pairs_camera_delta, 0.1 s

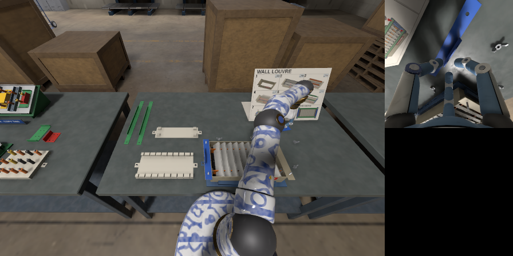R 500 -15 850, -1 65 76, 19 74 -64, 27, tips 0 -21 147, 18 10 147, -19 11 147. Base. Head 0 49. Camera 1547, 0 -66 -75

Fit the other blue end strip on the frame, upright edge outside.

position x=+13 y=+15 z=+16 rotation rx=+0.5 ry=+0.4 rz=-0.3 grip=+1 index index_x=+0 index_y=+0 index_z=+0 middle middle_x=+0 middle_y=+0 middle_z=-1 | base forward=+0 left=+0 turn_left=+0.0
